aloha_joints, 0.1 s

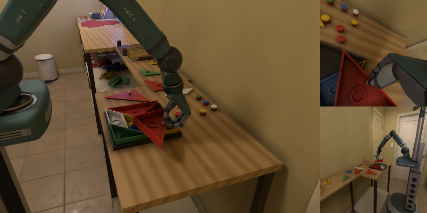R joints 13 33 108 31 10, 525 -87 83, -44 21 -88, 81 -33 -48, 0, tips 14 33 125, 18 46 119, 4 46 117. Torso joints 686. Base. Camera 266 -731 532, 29 83 -48, 94 -34 -1
[0.228, 0.583, 1.880, 0.536, 0.170, 0.00, 0.014, 0.033, 0.125, 0.018, 0.046, 0.119, 0.004, 0.046, 0.117, 0.686, 0.000, 0.000, 0.000]

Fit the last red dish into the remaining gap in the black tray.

[0.112, 0.591, 1.864, 0.490, 0.147, 0.00, 0.016, 0.048, 0.121, 0.020, 0.038, 0.115, 0.005, 0.043, 0.115, 0.686, 0.000, 0.000, 0.000]
